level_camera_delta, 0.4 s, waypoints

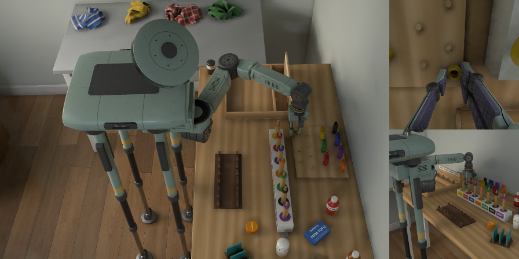R 348 1644 1326, 0 100 0, -100 0 4, 23. Base. Camera 1680, -5 77 63, 100 7 0

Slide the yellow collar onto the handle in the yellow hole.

R500498500500500500491 B501499500
